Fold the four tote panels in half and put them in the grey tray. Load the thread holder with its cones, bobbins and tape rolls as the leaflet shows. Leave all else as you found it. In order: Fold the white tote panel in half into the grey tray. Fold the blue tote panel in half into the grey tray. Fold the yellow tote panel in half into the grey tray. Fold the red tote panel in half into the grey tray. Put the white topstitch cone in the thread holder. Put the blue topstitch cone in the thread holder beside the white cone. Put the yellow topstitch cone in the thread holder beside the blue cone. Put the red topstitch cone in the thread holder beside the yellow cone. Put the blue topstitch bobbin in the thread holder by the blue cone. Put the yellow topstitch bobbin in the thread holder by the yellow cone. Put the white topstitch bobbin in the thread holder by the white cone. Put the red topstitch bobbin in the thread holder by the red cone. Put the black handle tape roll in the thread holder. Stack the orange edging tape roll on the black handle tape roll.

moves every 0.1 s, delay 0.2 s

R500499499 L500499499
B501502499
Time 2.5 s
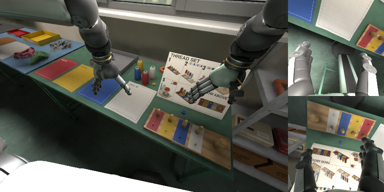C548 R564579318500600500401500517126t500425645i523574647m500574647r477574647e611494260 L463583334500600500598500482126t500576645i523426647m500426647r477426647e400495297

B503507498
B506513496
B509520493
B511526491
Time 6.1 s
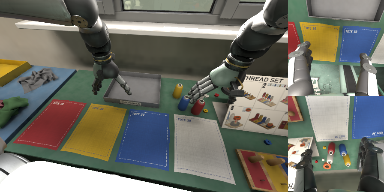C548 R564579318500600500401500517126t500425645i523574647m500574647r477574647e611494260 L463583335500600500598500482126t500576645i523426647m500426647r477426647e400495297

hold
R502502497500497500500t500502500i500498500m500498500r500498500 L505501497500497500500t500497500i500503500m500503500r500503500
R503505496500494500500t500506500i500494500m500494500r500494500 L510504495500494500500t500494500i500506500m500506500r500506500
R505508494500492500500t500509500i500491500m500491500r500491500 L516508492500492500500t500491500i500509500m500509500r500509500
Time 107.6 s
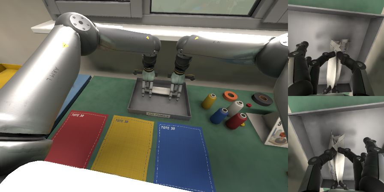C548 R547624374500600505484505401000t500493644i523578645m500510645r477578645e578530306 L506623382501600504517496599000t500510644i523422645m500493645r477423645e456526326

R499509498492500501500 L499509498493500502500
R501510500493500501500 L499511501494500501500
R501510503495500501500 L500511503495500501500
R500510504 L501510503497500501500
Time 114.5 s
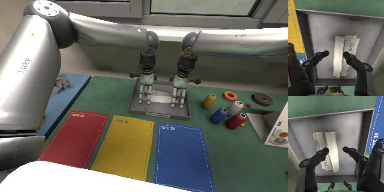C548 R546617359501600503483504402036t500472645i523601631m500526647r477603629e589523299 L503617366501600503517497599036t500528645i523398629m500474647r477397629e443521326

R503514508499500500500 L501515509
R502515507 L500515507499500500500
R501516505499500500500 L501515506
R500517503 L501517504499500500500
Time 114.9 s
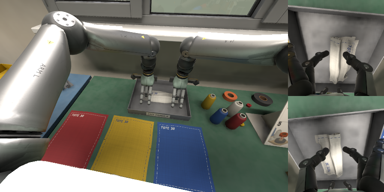C548 R548624363501600501483501401036t500472645i523601631m500526647r477603629e586527302 L504624371500600501517499599036t500528645i523398629m500474647r477397629e447526327

R500517502 L500517503
R500516501500500500500 L499515500
R500513499 L500511499
R500509498 L500509498
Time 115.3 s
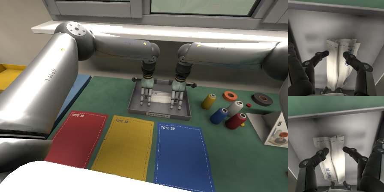C548 R548632365500600500483500401036t500472645i523601631m500526647r477603629e584532304 L504631372500600500517500599036t500528645i523398629m500474647r477397629e450531328

R500505499 L500505499
hold
hold
L499499498
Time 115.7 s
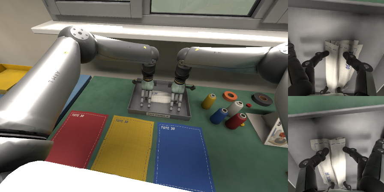C548 R548635365500600500483500401036t500472645i523601631m500526647r477603629e584534305 L505634373500600500517500599036t500528645i523398629m500474647r477397629e450533329

hold
hold
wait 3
R500499500
hold
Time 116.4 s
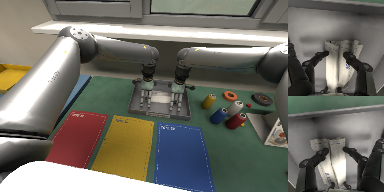C548 R548635365500600500483500401036t500472645i523601631m500526647r477603629e584534305 L504634372500600500517500599036t500528645i523398629m500474647r477397629e450533329

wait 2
Rt500503500i500502498m500496500 Lt500497500m500503500
Rt500504500m500495500 Lt500495500m500505500
Rt500504500m500495500
Rt500504500m500495500 Lt500495500m500505500
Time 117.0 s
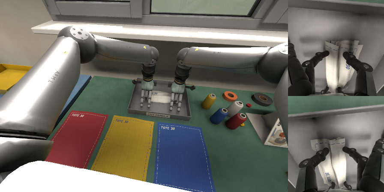C548 R548635365500600500483500401032t500474645i523601631m500523647r477603629e584534305 L504634372500600500517500599033t500526645i523398629m500476647r477397629e450533329

Rt500504500m500495500 Lt500495500m500505500
Rt500504500m500495500 Lt500495500m500505500
Rt500504500m500495500 Lt500495500m500505500
Rt500504500m500495500 Lt500495500m500505500
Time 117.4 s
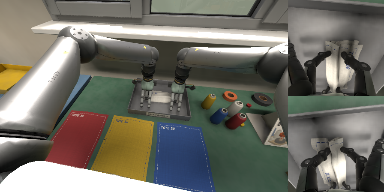C548 R548635365500600500483500401022t500478645i523601631m500518647r477603629e584534305 L504634372500600500517500599021t500521645i523398629m500481647r477397629e450533329

Rt500504500m500495500 Lt500495500m500505500
Rt500504500m500495500 Lt500495500m500505500
Rt500504500m500495500 Lt500495500m500505500
Rt500504500m500495500 Lt500495500m500505500
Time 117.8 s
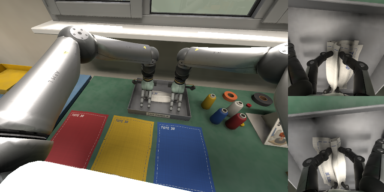C548 R548635365500600500483500401013t500482645i523601631m500512647r477603629e584534305 L504634372500600500517500599011t500516645i523398629m500487647r477397629e450533329

Rt500504500m500495500 Lt500495500m500505500
Rt500504501m500494500 Lt500495500m500505500
Rt500504500m500494499 Lt500495500m500506500
Rt500505500i500502498m500493499 Lt500495500m500507499
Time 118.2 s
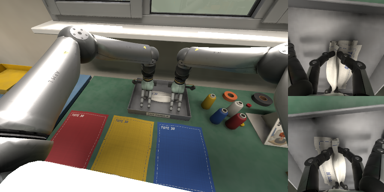C548 R548635365500600500483500401005t500485645i523601631m500508647r477603629e584534305 L504634372500600500517500599002t500511645i523398629m500491647r477397629e450533329

Rt500507499m500492499 Lt500494500m500508499
Rt500507497m500490495r500499501 Lt500493497m500510495
Rt500516493i500499500m500476487r500495504 Lt500484492i500504504m500524487r500503502
Rt500524488i500497503m500464477r500494505 Lt500475486i500506505m500536477r500506505
Rt500525487i500494505m500462475r500494505 Lt500473485m500539475r500506505
Ri500494504r500494505 Li500506505r500506505
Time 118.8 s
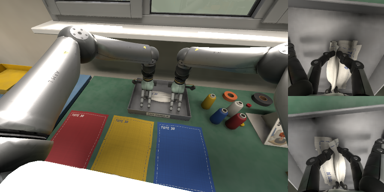C548 R548635365500600500483500401002t500488645i523598633m500507648r477600631e584534305 L504634372500600500517500599000t500510646i523399630m500492648r477399631e450533329

R499499498i500494504r500494505 Li500506505r500506505
Ri500495503r500493505 Li500507505r500507505
Ri500493504r500493504 Lr500507505
Ri500493504r500493504
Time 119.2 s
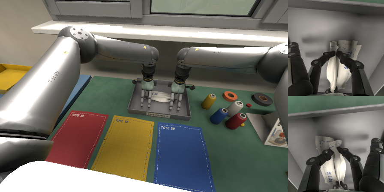C548 R548635365500600500483500401001t500489645i523591638m500507648r477594637e584534305 L505634372500600500517500599000t500510646i523406636m500492648r477406636e450533329

Ri500493504r500493504 Li500505503r500505503
Ri500494503r500493504 Li500506503r500503502
Ri500495502r500493504 Li500506503
Ri500496502 Li500505502r500502501
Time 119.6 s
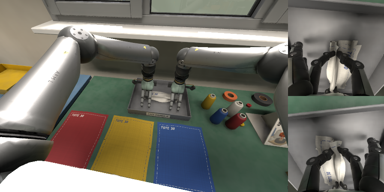C548 R548635365500600500483500401001t500489645i523584643m500507648r477585642e584534305 L505634372500600500517500599000t500510646i523412640m500492648r477413641e450533329

Ri500497501 Li500505502r500501500
Li500505502
Rr500499500 Lr500502501
Lr500504502
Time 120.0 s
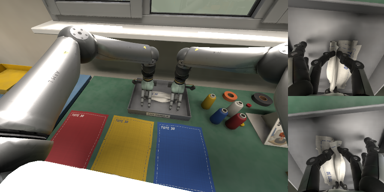C548 R548635365500600500483500401001t500489645i523578645m500507648r477579645e584534305 L504634372500600500517500599000t500510646i523421644m500492648r477415642e450533329

hold
Rr500499500
Lr500502501
R500497499 L500497499r500502501
R500494499 L500494499
R499490498501500500500 L500489499
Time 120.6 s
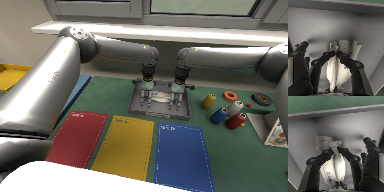C548 R548635365500600500483500401001t500489645i523578645m500507648r477578645e584534305 L504634372500600500517500599000t500510646i523422645m500492648r477419644e450533329

R499486498 L499485499501500500500r500501500
R499482498501500500500 L499482499502500500500
R499479498502500500500 L500480499r500501500
R499479498502500500500 L500479499502500500500r500501500
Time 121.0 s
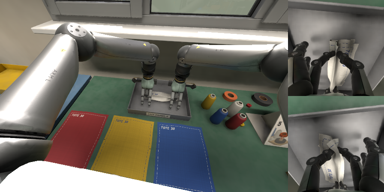C548 R548630365500600501483501401000t500489645i523578645m500507648r477578645e585531304 L505629372500600501517499599000t500510646i523422645m500492648r477421645e449529328

R499478499503500500500e501486495 L499479499503500500500
R499478499504500499500 L499478499504500499500
R499478498505500499500 L500478498505500499500
R499478498505500499500 L499478499505499499500e495485495
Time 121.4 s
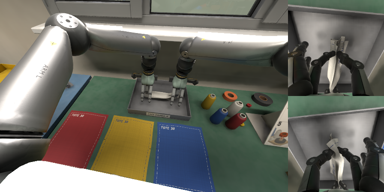C548 R547621365501600505483505402000t500488645i523578645m500506648r477578645e587524301 L504620373501600505517495598000t500510646i523422645m500492648r477422645e446524326

R499479498505500499500 L499479499505500499500
R499478499506500499500 L499478499506500499500
R499479499506500499500 L499479499506500499500
R499479499505500499500 L499479499505500499500
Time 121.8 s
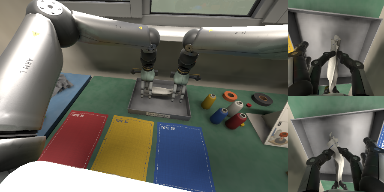C548 R547611365502599513483514402000t500488645i523578645m500506648r477578645e590519297 L504611373502599513517487598000t500510646i523422645m500492648r477422645e442517324

R500478499505500499500 L499478499505500499500
R499478499506500499500 L499478499506500499500
R499479499506500499500 L499479499506500499500
R500479499506500499500 L499479499507500499500
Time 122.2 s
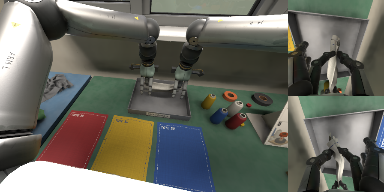C548 R547602365504598522484522404000t500488645i523578645m500506648r477578645e592514294 L504602373504598521516478596000t500510646i523422645m500492648r477422645e438512322

R500478500507500499500 L500479500507500499500
R499479500507500499500 L500479501507500499500
R500479502507500499500e501489492 L500479501507500499500
R500481502507500499500 L500479502507500499500
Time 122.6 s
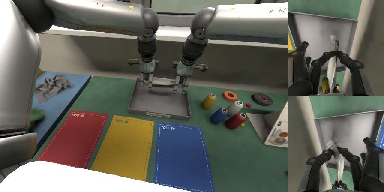C548 R547593365505595531484532407000t500488645i523578645m500506648r477578645e594509290 L504593373505595531516468593000t500510646i523422645m500493648r477422645e435507319

R500482502507500499500 L500482502506500499500
R500484501505500499500 L500485502505500499500e499492494
R500488501504500499500 L500489501504500499500
R499493500 L499492500
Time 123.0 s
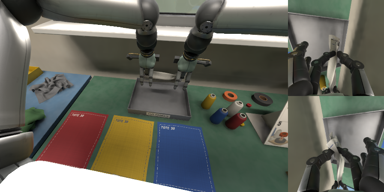C548 R547585367506591541485541410000t500488645i523578645m500506648r477578645e595505287 L504584375507591540515459590000t500510646i523422645m500493648r477422645e433503316

hold
hold
R500499499
hold
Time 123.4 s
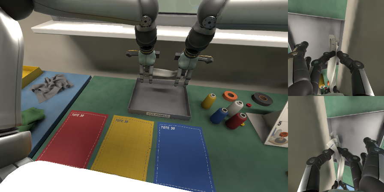C548 R547582367507590543485544411000t500488645i523578645m500506648r477578645e595504287 L504581375508590543515457589000t500510646i523422645m500493648r477422645e433502315

hold
hold
hold
hold
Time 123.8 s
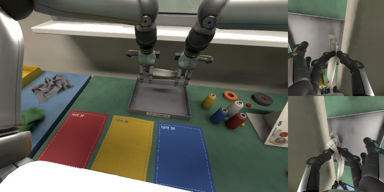C548 R547582367507590543485543411000t500488645i523578645m500506648r477578645e595504286 L504582375508590543515457589000t500510646i523422645m500493648r477422645e433502315

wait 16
R500502500501500500500 L500502500501500500500
R500505502 L500505502502500500500
R501508505502500500500 L501508505502500500500
R501510507503500499500 L502510507502500500500
R501513508503500499500 L502512508503500500500
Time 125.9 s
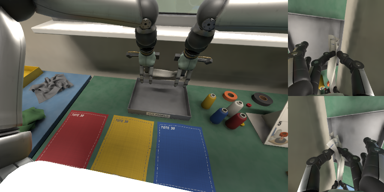C548 R547584369507589545485545412000t500488645i523578645m500506648r477578645e595506287 L505584377507589544515455588000t500510646i523422645m500493648r477422645e434503316

R501513509503500500500 L501513508503500499500
R501514509503500500500 L501514508503500499500
R501514509503500499500 L502514509503500500500
R501513510503500499500 L502514509503500500500
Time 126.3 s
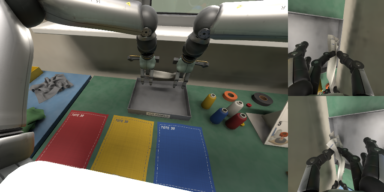C548 R548591373508587548485549414000t500488645i523578645m500506648r477578645e595509290 L505590381508587548515452586000t500510646i523422645m500493648r477422645e435506319

R502513510503500500500 L502513509503500499500
R502513510503500500500 L501513510503500499500
R502512510503500499500 L501512510503500500500
R501511511 L502512511502500500500
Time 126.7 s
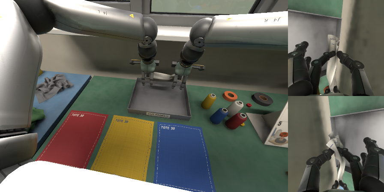C548 R549597378509585551486552416000t500488645i523578645m500506648r477578645e595514293 L506596386508585551514448584000t500510646i523422645m500493648r477422645e436511321

R502512512e493508508 L502512513
R503512514 L502511514501500499500
R502511515501500500500 L502511515
R502511514 L502511514501500500500
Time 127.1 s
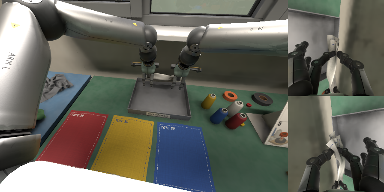C548 R550602384509585553486553417000t500488645i523578645m500506648r477578645e592517296 L508602392509584553514446583000t500510646i523422645m500493648r477422645e439515323

R502511513 L502511513
R502512510501500500500 L502511510501500500500
R501512507 L501513507
R500514503499500500500 L500514503499500500500e508509503
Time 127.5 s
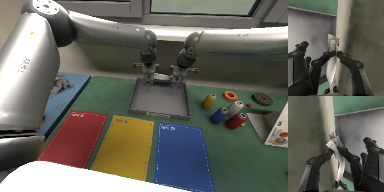C548 R551608390509584553486554417000t500488645i523578645m500506648r477578645e590521299 L509607398508584553514446583000t500510646i523422645m500493648r477422645e442520325

R500515500496500501500 L499515500496500500500
R500515498494500501500 L499515498494500501500
R499514497493499501500 L499514497493500501500
R499511495492500501500 L499512494492500501500
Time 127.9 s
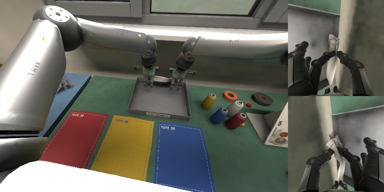C548 R551615391508587548485549414000t500488645i523578645m500506648r477578645e588526301 L509614399508587549514451586000t500510646i523422645m500493648r477422645e445523326

R499509491491500502500 L498509491491500502500
R498507488491500502500 L498507488491500502500
R498506487491500501500 L498506487491500501500
R498505486491500501500 L497506487491500501500
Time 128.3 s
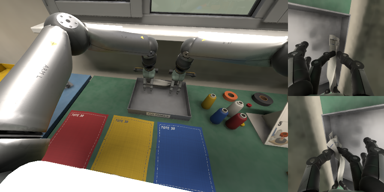C548 R550620388506593537485537408000t500488645i523578645m500506648r477578645e586528303 L508619396506593537516463591000t500510646i523422645m500493648r477422645e448526327

R497506486491500502500 L497506487491500502500
R497506486491500502500 L498506486491500502500
R498506486491500501500 L498506486491500501500
R498506487491500501500 L497506486491500501500
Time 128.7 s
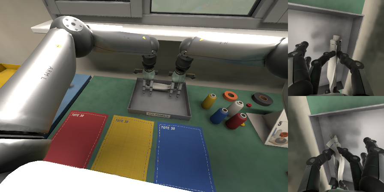C548 R549623382503597524484524404000t500488645i523578645m500506648r477578645e584529304 L507622390503597524516476596000t500510646i523422645m500493648r477422645e450528327

R497506487491500501500 L497506486491500502500
R498506486491500501500 L497507486491500502500
R498507486491500502500 L498507487491500502500
R498507487491500502500 L498507488491500502500
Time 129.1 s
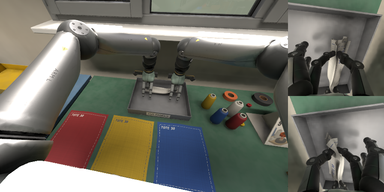C548 R549626376502599510484510402000t500488645i523578645m500506648r477578645e580531305 L506626384501599510517490598000t500510646i523422645m500492648r477422645e453530328

R499507489492500501500 L498506489493500501500
R499505492494500501500 L498505491494500501500
R498503494496500500500 L498503494496500501500
R499501496 L499501496498500500500
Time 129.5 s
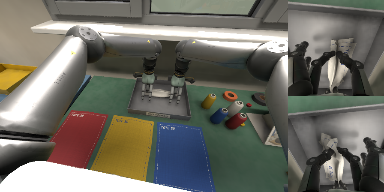C548 R548629372499600499484498401000t500488645i523578645m500506648r477578645e577534307 L505629380499600499517501599000t500510646i523422645m500492648r477422645e457533327

hold
hold
hold
R500499498500500501500t500523488m500465476r500501500 Lt500475486m500537476
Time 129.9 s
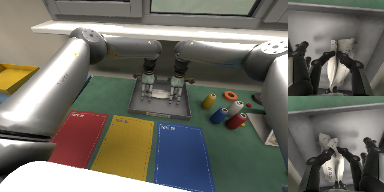C548 R548630371500600497484497401000t500488645i523578645m500506648r477578645e576534307 L505629379499600497517503599000t500510646i523422645m500492648r477422645e458534328

Rt500510494i500507497m500481487r500508496 Lt500489493i500493497m500521487r500493497
R500500498t500487500i500517491m500512498r500517491 Lt500514499i500486492m500490498r500486492
Rt500473500i500523485m500531499r500515491 Lt500530499i500482489m500470499r500482489
R500499499t500469500i500515490m500536499r500513491 Lt500532499m500465499
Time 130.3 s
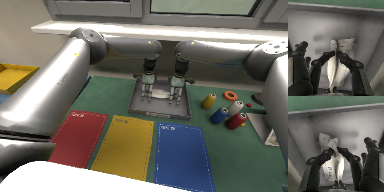C548 R547630371499600497484497401001t500488644i523585642m500507647r477585642e576534307 L505629379499600497517503599001t500511645i523416642m500492647r477417642e457534328

Rt500476500i500509493m500528500r500509493 Li500489492m500473500r500489492
R500498499t500488499i500505496m500512499r500509493 Lt500512499i500493495m500489499r500493495
R500498499501501500500t500496500 L500498499501500500500i500494496r500494496
R500498499m500499500 Lt500501500r500496497
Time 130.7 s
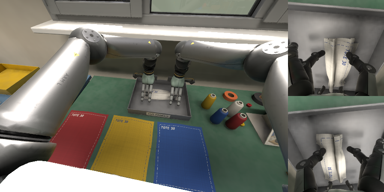C548 R548630371499600497484497401062t500460645i523601631m500540646r477600632e576534307 L505629379499600497517503599062t500540645i523401632m500460647r477401632e458534328

R500497500501500500500r500501499 L499497500501500499500i500499499
R499496500502500499500 L499496501502500499500
R499496500502500499500 L499495501i500498498
R500496500 L500495500501500500500
